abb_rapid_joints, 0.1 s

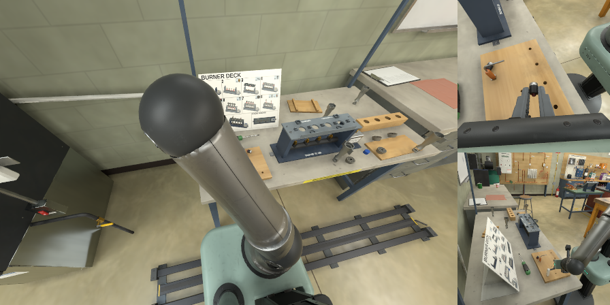R joints -56 27 -29 122 -21 69 -34, 358 69 80, -19 -69 -70, -97 26 0, 14. Torso joints 431. Base. Camera 6 135 635, 59 -12 -80, -20 -98 0
MoveAbsJ [-56.4,27.0,-28.8,121.6,-21.3,68.7,-34.4], vmax, fine, tool0;
g_MoveTo 14.4;
Set_torso [431.4];
Set_base [0.0,0.0,0.0];

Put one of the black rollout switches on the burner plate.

MoveAbsJ [-52.5,23.5,-33.3,119.9,-14.6,72.1,-34.5], vmax, fine, tool0;
g_MoveTo 0.0;
Set_torso [432.7];
